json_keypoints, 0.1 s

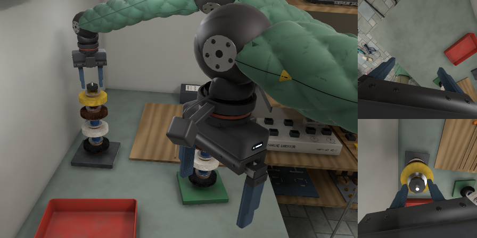R 662 -915 317, -2 1 -100, -94 33 2, 50. L 825 -125 475, 0 0 -100, 0 -100 0, 110. Base. Camera 1091 112 777, -56 -68 -48, -79 61 6
{"right": {"points": [664.4, -916.5, 436.5, 695.3, -926.3, 315.7, 629.1, -903.2, 317.3]}, "left": {"points": [825.1, -125.0, 594.6, 825.0, -189.6, 474.4, 824.9, -59.6, 474.8]}, "base": [0.0, 0.0, 0.000]}

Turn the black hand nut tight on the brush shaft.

{"right": {"points": [664.8, -916.3, 436.7, 676.7, -919.5, 316.4, 648.3, -909.5, 317.1]}, "left": {"points": [825.7, -125.0, 594.3, 825.5, -189.6, 474.0, 825.3, -59.6, 474.5]}}
